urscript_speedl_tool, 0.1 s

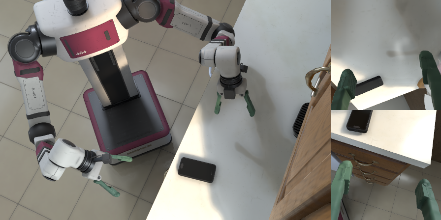R -234 1250 299, 68 71 -18, -32 6 -95, 100. L 133 1247 510, 12 89 -44, 95 -23 -20, 100. Camera 1355, -7 92 38, 100 8 0

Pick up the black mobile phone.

speedl(in_tool([0.141, -0.037, 0.178, 0.05, -0.14, 0.17]), a=5) # right
rq_move(0) # right
speedl(in_tool([-0.003, -0.002, -0.004, 0.00, 0.00, 0.00]), a=5) # left
rq_move(0) # left
